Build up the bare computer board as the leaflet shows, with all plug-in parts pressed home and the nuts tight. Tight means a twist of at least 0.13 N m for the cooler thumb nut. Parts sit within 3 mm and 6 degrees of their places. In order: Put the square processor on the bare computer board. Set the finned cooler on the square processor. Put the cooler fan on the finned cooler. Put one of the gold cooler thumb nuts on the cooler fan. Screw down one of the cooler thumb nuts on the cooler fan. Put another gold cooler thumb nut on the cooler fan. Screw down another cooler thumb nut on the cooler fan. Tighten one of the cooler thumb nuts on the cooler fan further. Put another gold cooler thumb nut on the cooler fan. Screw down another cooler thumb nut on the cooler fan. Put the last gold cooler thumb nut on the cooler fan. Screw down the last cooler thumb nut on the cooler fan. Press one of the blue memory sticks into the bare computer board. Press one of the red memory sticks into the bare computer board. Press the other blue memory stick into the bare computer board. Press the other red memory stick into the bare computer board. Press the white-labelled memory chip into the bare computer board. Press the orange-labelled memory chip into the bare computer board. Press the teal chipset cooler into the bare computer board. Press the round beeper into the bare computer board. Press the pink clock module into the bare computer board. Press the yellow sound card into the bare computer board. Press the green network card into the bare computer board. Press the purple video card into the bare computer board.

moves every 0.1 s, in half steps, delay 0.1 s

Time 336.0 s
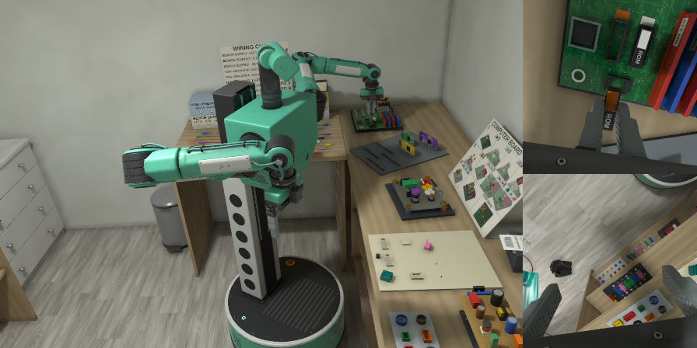C530 R498680492499600500557500582110e407635507 L617744801500600499600500497013e530665782

L497554562502506500500
L500550535502504500500
L500540512
L500524502
hold
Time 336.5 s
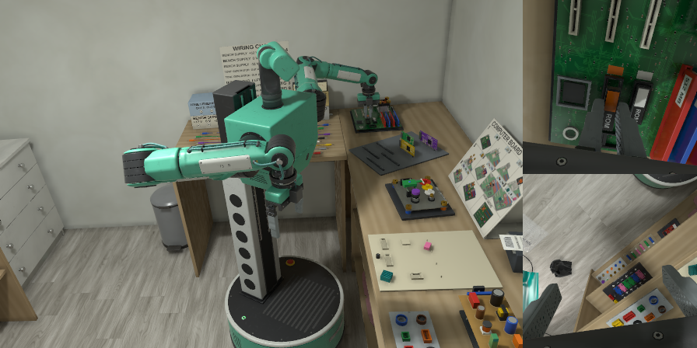C530 R498680493499600500557500582110e407635507 L617756810499600500600500494013e534669782

hold
hold
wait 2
L497498495
hold
L498498498
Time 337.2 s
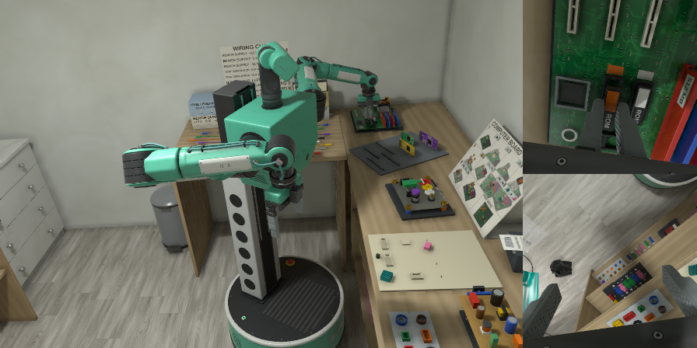C530 R498680493499600500557500582110e407635507 L617756809500600500600500494013e534670782

hold
hold
L498504502
L499508504
L499508504
L498508502
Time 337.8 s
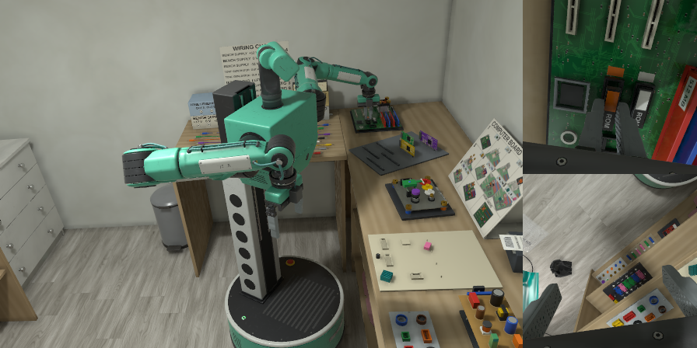C530 R498680493499600500557500582110e407635507 L617758810500600500600500494013e535670782

L498510502
L498510500e500512500
L498506500
hold
L498502500498500500500
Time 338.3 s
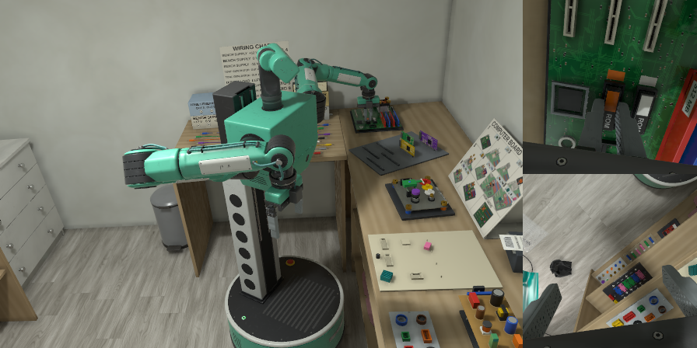C530 R498680493499600500557500582110e407635507 L617759810500600500600500494013e535672782

hold
hold
L498508500
L498516500
L498522500
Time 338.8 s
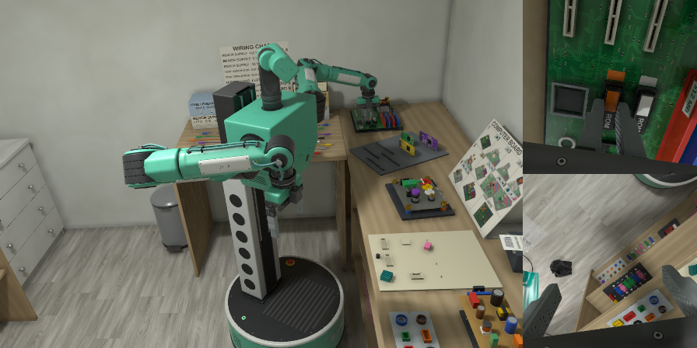C530 R497680492499600500557500582110e407635507 L617760810501600499600499495013e535672782

L498528498
L498528498
hold
hold
L498518498
L498508498
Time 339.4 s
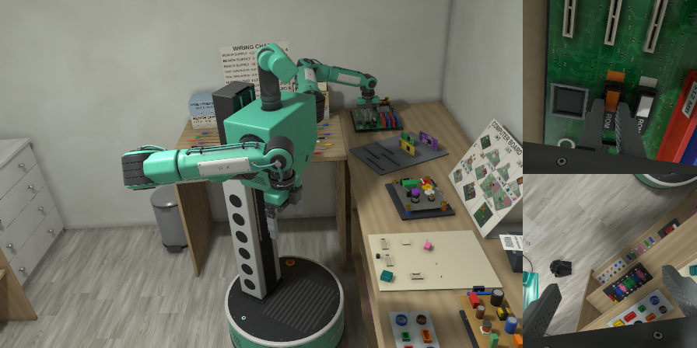C530 R497680492499600500557500582110e407636507 L617760810501600500600499495013e535673782

L498500498
L498496498
hold
hold
L498494498500500500510
hold
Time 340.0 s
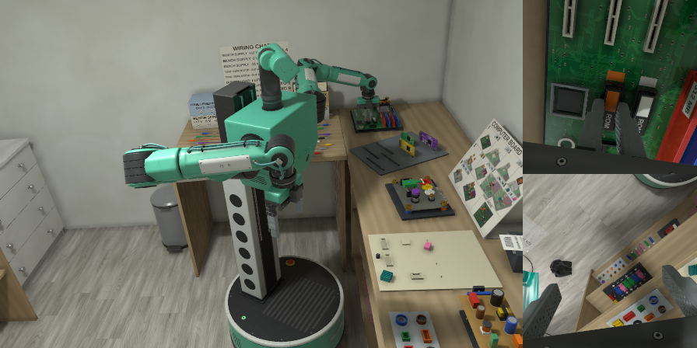C530 R498680493499600500557500582110e407635507 L617760810500600500600500494013e534672782

hold
hold
L498496500
L498478500
L499456496
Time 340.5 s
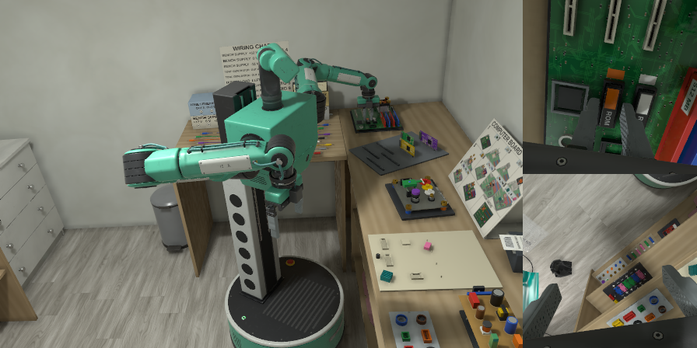C530 R498680493499600500557500582110e407635507 L617758810500600500600500494023e534671782

L501436472500498500500
L504424442500496500500
L506432408500494500500
L507448381500492500500
L505470367498490500500e492482497
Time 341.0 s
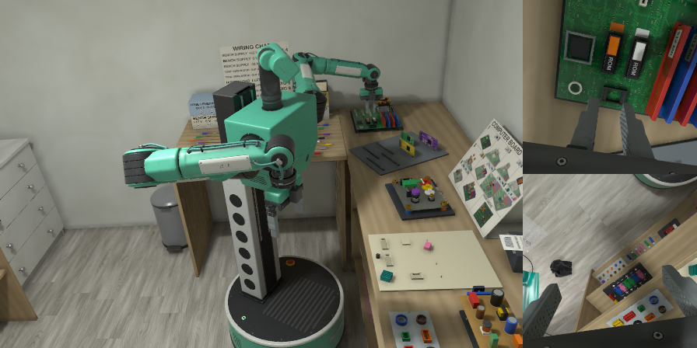C530 R498680492499600500557501582110e407635507 L618741791500600500600500499023e529663781

L504486363498488502500e504492499
L502494360498488502500e512496500
L503496358498488500500
L501498358498488500500
L499500358498486500500
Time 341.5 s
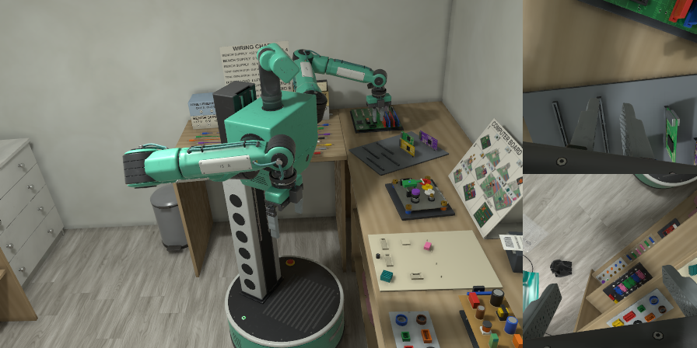C530 R498680492499600500557501582110e407635507 L619738758500600500600500509023e531661781

L496500359498486500500e557510498
L496498361500486500500e567518498
L494498361498484502500e580520494
L492498361498484502500e591526490
L488498362498484500500e601528479
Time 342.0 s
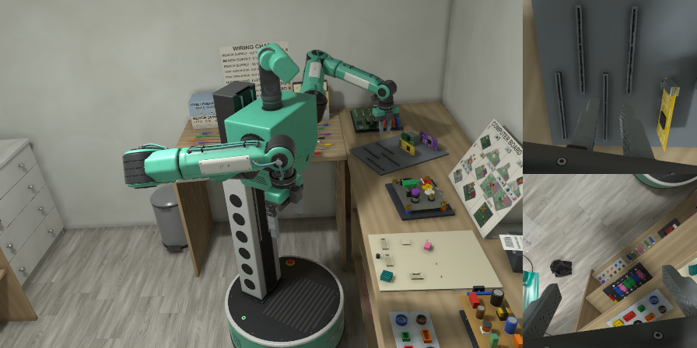C530 R498680492499600500557500582110e407635507 L618738716500600500597500524023e553664779

L488498362500482500500e615536469
L486498361500482500500e622546463
L486498361498482500500
L483498363498480500500
L479498364500480502500
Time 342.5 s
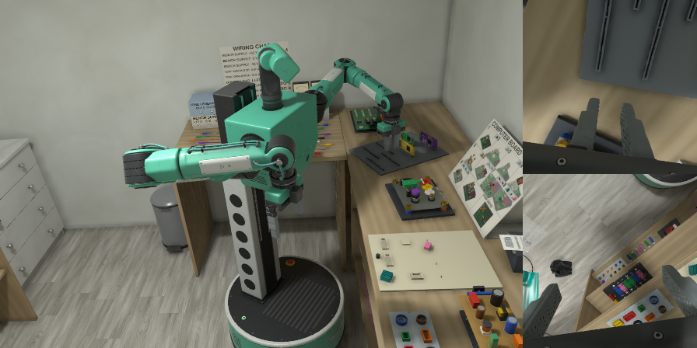C530 R498680492499600500557500582110e407635507 L615738678500600500592500540023e587676767

L479498364500480500500
L477498364500480500500
L475496364498480500500
L475498364498482500500e596540357
L473498365500482500500
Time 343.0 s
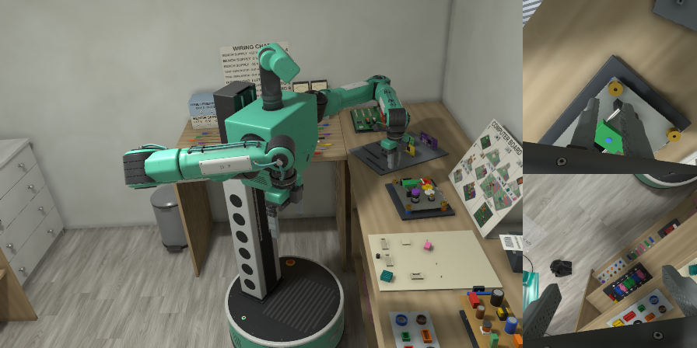C530 R498680492499600500557500582110e407636507 L610738645500600500584500554023e613688741

L471498365500482500500
L469498365498482500500
L467498366498482500500
L464496368498484500500e523508346
L464496368498484500500
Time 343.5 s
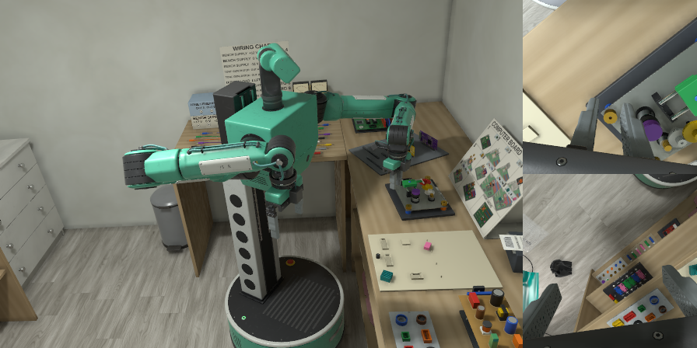C530 R498680492499600500557500582110e406636508 L601737604500600500573500569023e631696691

L464498368498484500500
L462498367498486500500
L462498369498488500500
L460498369498488500500
L458498371498488500500e458490369
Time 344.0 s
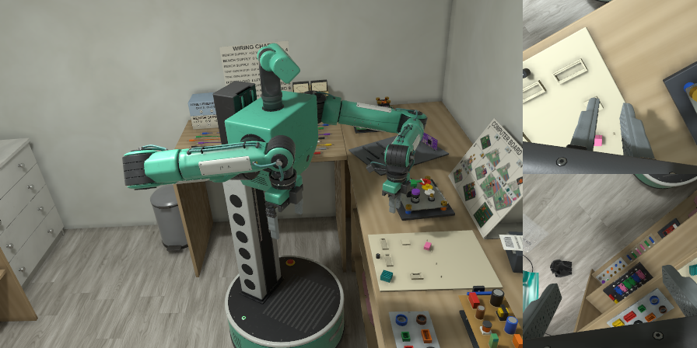C530 R497680492499600500557500582110e406636508 L591737568500600501563500578023e626697652

L458498371498488500500
L458500371498488500500
L455508372498488500500
L458522381498490500500
L461536396496492499500
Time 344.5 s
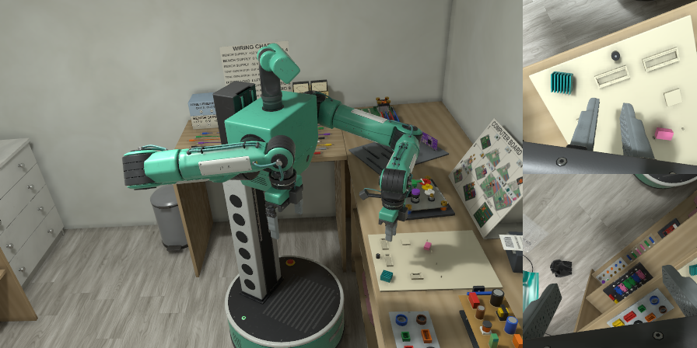C530 R497680492499600500557500582110e406636508 L579738536500600501554499584023e613695625

L473550424496494499500e440510437
L482554452
L494546477
L501534494498500500500
L502518500
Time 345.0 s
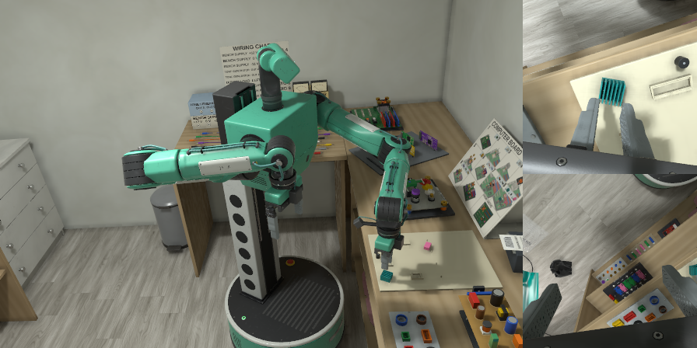C530 R498680492499600500557500582110e407635508 L573752520500600501551500586023e598699610

hold
hold
hold
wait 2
L501498504
L501498506
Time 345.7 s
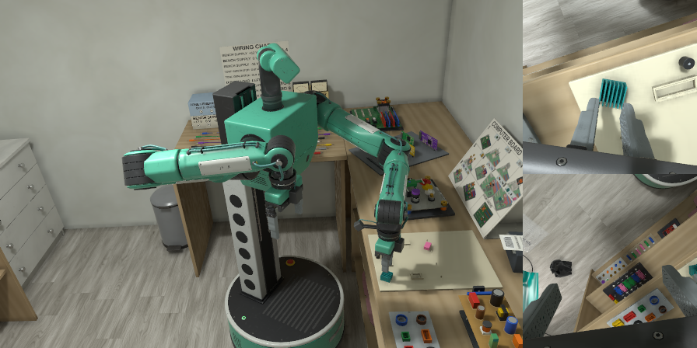C530 R497680492499600500557500582110e406635508 L574752520500600500551500586023e598700610

L501498506
hold
hold
hold
L500500502500500500525
L499502504
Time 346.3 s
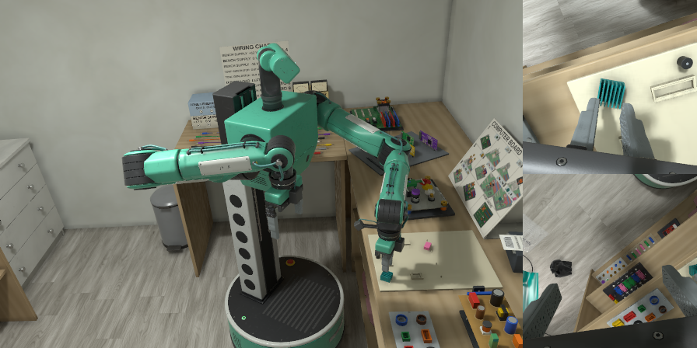C530 R497680492499600500557500582110e406635508 L574753520500600500551500586030e599700610

L499504504
L499508504
L500524502498500498500
L499538504
L499538504
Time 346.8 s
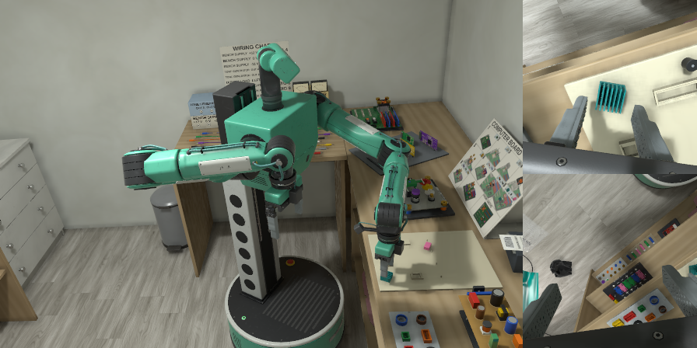C530 R497680492499600500557500582110e406635508 L574758520501600500551500586048e598703611

L500530502
L500516502
hold
hold
hold
L499496504498500500460
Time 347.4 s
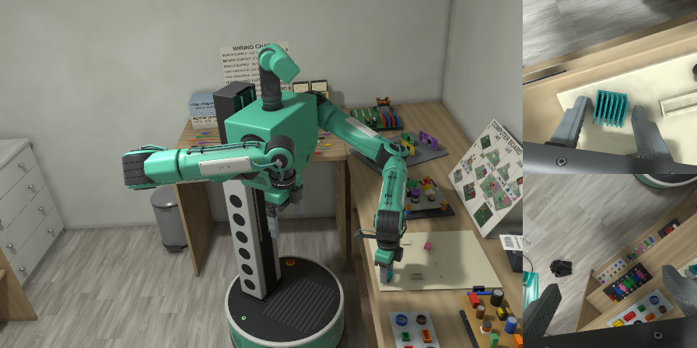C530 R497680492499600500557500582110e406635508 L574763520501600500551500586048e597705611

L499498504498500500460
L500498502500500500460
L500498502500500500490
L500486502500500500490
L500466502500500500490
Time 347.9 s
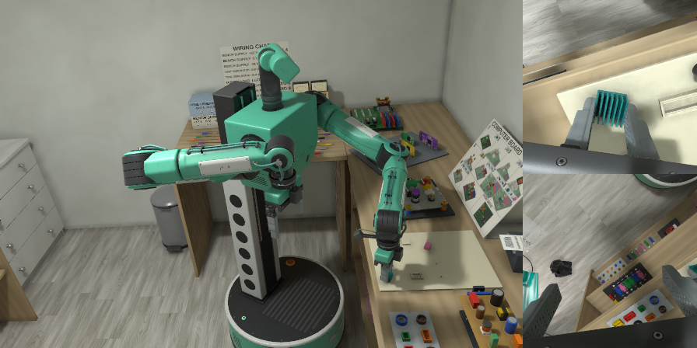C530 R497680492499600500557500582110e406635508 L574762520501600499551500586030e598705611

L501436508e512466500
L507412519e523454506
L519400544500498500500e540458527
L530404574e558464553
L541424603502496500500e570476577
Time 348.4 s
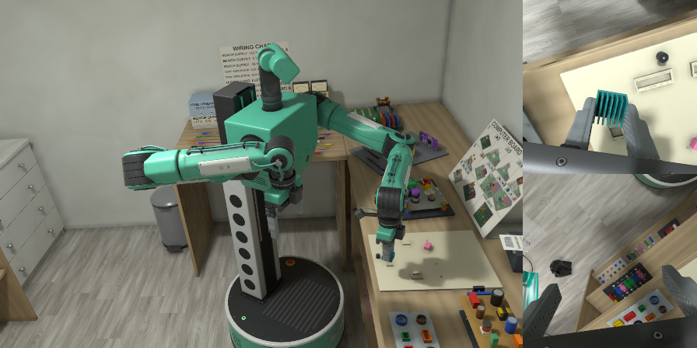C530 R497680492499600500557500582110e407635508 L578740529501600499551501586030e607695618

L547452624502496500500e572492596
L547476634502496502500e570504612
L547492638502494502500e562510621
L547502638502494500500e551512623
L544504640502494500500e542514629
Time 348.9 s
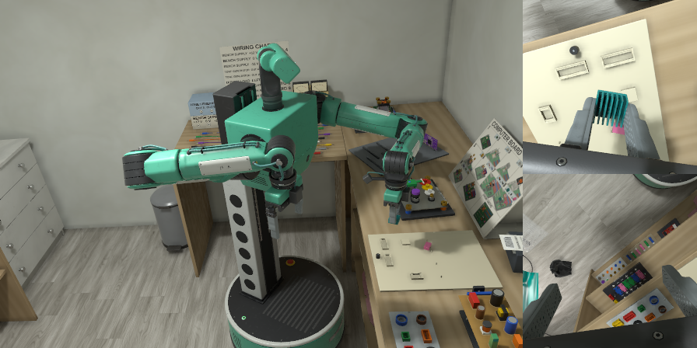C530 R498680492499600500557500582110e406636508 L589733560501600499547501588030e623694642

L542504641502494500500e535510638
L540504641502494500500e524506640
L538504641502494502500e513502644
L536504642502492502500
L532504644502492500500
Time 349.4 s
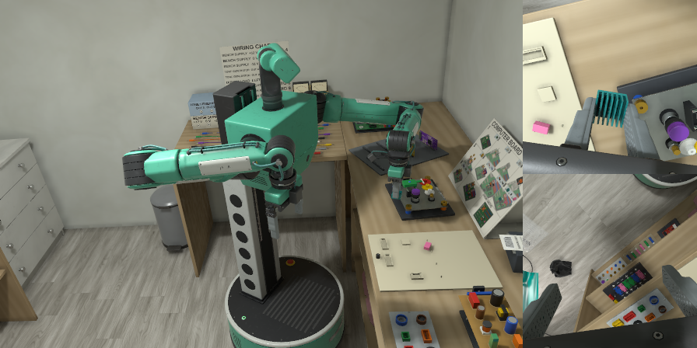C530 R498680492499600500557500582110e406636507 L600734597501600499542501591030e631696679

L530504643502492500500
L530504643502492500500
L528504643500492500500
L523504644500492502500
L521502644502492502500
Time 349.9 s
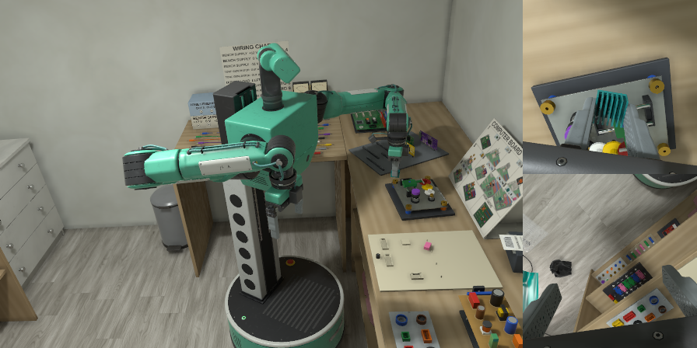C530 R498680492499600500557500582110e406636507 L608735635501600499535501594030e623693722

L519502644502492500500
L515502643502490500500
L514502642500490500500
L514502642500492500500
L510502642502492500500e361436587
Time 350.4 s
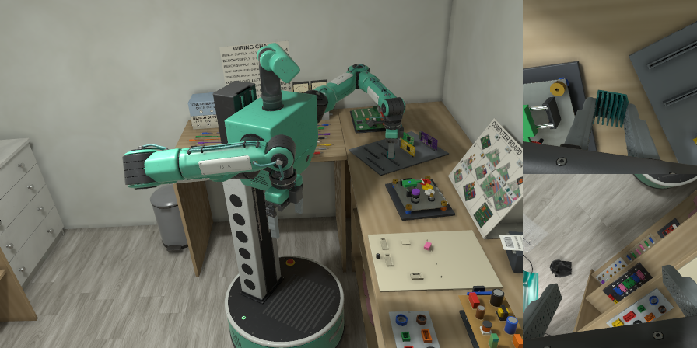C530 R498680492499600500557500582110e407636507 L613736674500600499527501596030e594679761

L507502643502490498500e358444568
L507502643500490498500e361448551
L503502643500492500500e372448532
L501502642502492500500e382460524
L497502644502492500500e394468512
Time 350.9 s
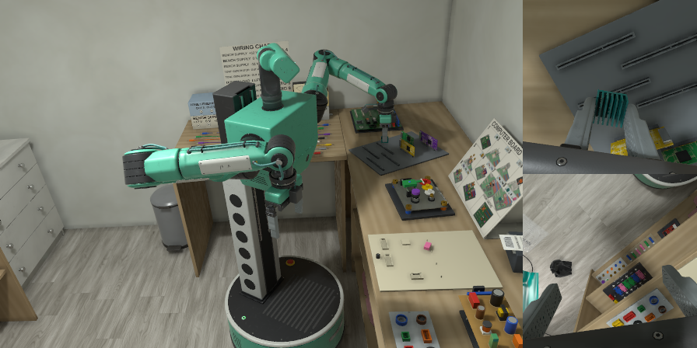C530 R498680492499600500557500582110e407636507 L615737716500600499519501598030e550661779

L495502643502494500500e406474506
L493502643502494500500e416480502
L491500643500494498500e425490499
L489500642500494498500e438494497
L487502642502494500500e452496498
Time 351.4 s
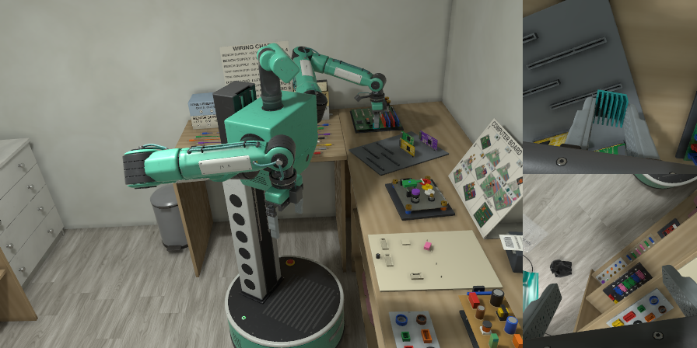C530 R498680492499600500557500582110e407636507 L614738751501600499514501599030e531657780

L485502642502494500500e464502498
L483504641502494500500e470506499
L481508641502494500500e480514500
L480518635e493518503
L480534626502496500500
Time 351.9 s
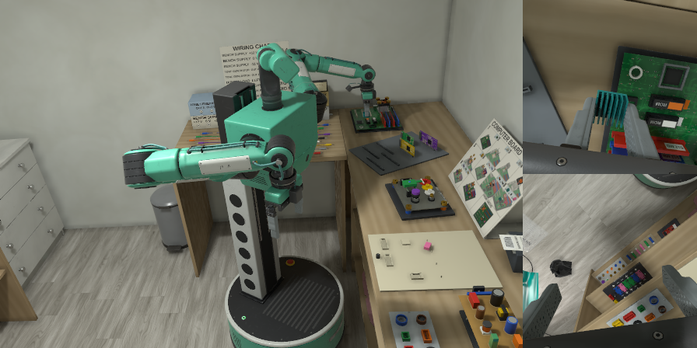C530 R498680492499600500557500582110e407636507 L609741793500600499508501600030e521660780

L484548603
L489556571502498500500
L495552540
L497540516
L499524504
